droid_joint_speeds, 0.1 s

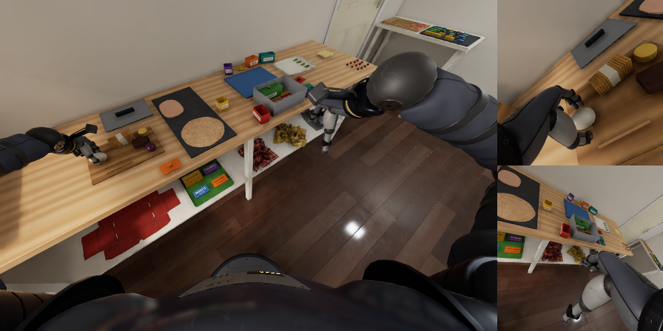R joints 76 60 -57 135 64 -97 67, 446 -210 250, 0 0 -100, 100 0 0, 96, tips 15 -12 123, 21 106 124, 4 106 125, -13 107 122, -28 104 102. L joints 83 72 -108 73 63 -39 54, 568 597 34, 0 0 -100, -83 -56 0, 54, tips 15 -12 124, 24 -81 125, 6 -81 125, -10 -40 66, -22 -39 59. Torso joints 709. Base. Camera 122 -3 570, 57 -3 -82, -5 -100 0

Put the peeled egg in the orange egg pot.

[0.00, 0.00, 0.00, 0.00, 0.00, 0.00, 0.00, 0.00, 0.000, 0.000, 0.000, 0.000, 0.000, 0.000, 0.000, 0.000, 0.000, 0.000, 0.000, 0.000, 0.000, 0.000, 0.000, -0.03, -0.01, 0.00, -0.02, 0.00, 0.03, 0.01, 0.55, 0.000, -0.010, 0.000, 0.000, 0.010, 0.000, 0.000, 0.010, 0.000, 0.000, 0.000, 0.000, 0.000, 0.000, 0.000, 0.000, 0.000, 0.000, 0.00]
